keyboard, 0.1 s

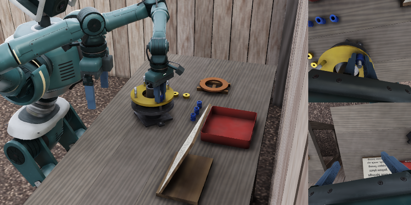R -169 549 980, -1 100 0, 18 0 98, 110. L 2 772 1335, 0 100 0, -66 0 -75, 20. Base. Camera 898, -1 51 86, 100 3 0

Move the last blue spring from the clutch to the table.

L> r9 x20
